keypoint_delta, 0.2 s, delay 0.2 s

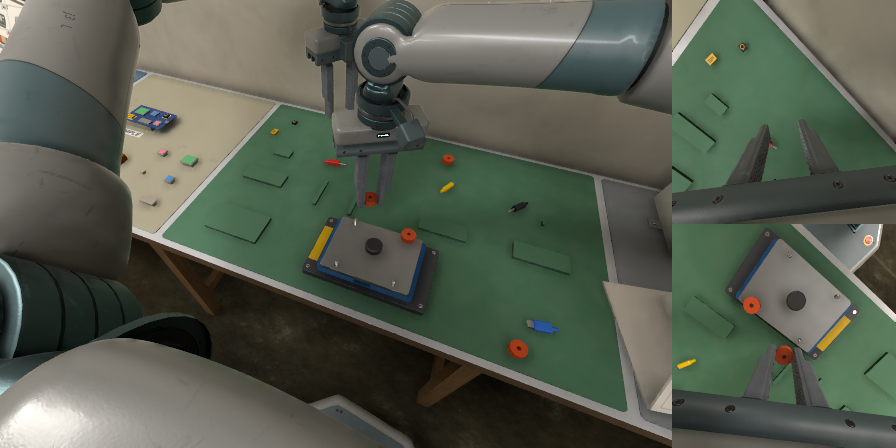R 61 414 381, 0 100 0, -99 0 -14, 25. L 8 407 654, 0 100 0, 86 0 50, 43. Base. Camera 512, 0 79 61, 100 0 0

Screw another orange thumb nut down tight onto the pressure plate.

R456501425478500524522500473 L500500500 B500500500
